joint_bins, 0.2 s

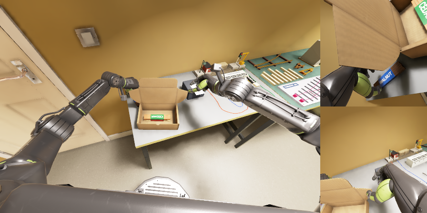R joints 59 52 -67 111 40 -47 98, 551 -112 203, 19 68 -70, 97 -26 0, 21, tips 15 22 124, 15 72 126, 7 43 74, -10 40 66, -21 39 59. L joints 48 33 -47 72 57 -51 -40, 635 220 55, 29 20 -94, -57 82 0, 29, tips 15 -17 124, 15 -77 125, 6 -44 74, -10 -40 66, -22 -39 59. Torso joints 457. Base. Head 5 52. Camera 99 6 618, 61 5 -79, 8 -100 0

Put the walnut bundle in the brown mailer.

128 128 128 128 128 128 128 56 128 128 128 128 128 128 128 128 128 128 128 128 128 128 128 129 127 127 125 129 128 124 77 128 128 128 128 128 128 128 128 128 128 128 128 128 128 128 128 128 128 128 128 128
